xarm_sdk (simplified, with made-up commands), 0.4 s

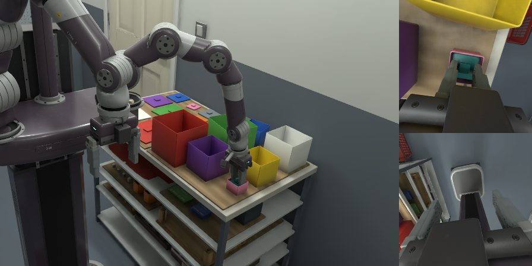R 350 -19 1138, 0 0 -100, 0 -100 0, 94. L 304 541 843, 1 20 -98, 100 -4 0, 30. Base. Camera 993 -402 1619, -62 64 -46, 68 73 9
right.set_servo_cartesian([350.0, -19.0, 1138.2, 179.9, 0.1, 0.0])
right.set_gripper_position(850)
left.set_servo_cartesian([303.8, 541.1, 842.6, 180.0, -11.7, 87.8])
left.set_gripper_position(269)
base.move(0.0, 0.0, 0.0)

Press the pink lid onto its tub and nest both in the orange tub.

right.set_servo_cartesian([349.8, -19.4, 1138.3, 179.8, 0.1, 0.0])
left.set_servo_cartesian([281.7, 557.7, 901.6, 180.2, -10.7, 89.0])
base.move(0.1, -0.1, 0.0)
